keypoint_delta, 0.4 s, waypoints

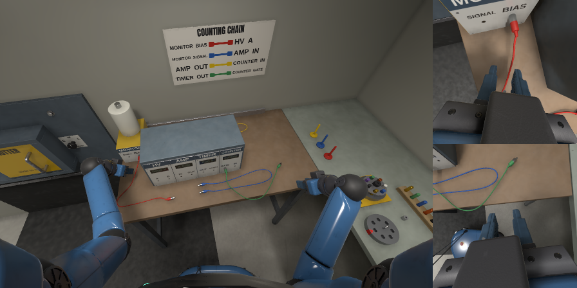R 340 686 342, -14 86 49, 97 1 26, 28. L -437 801 468, 12 89 45, 98 -2 -22, 28. Base. Head 0 52. Camera 876, -1 79 62, 100 1 0

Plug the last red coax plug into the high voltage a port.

R501500500 L549490438534500459552498498 B500500500 E500500
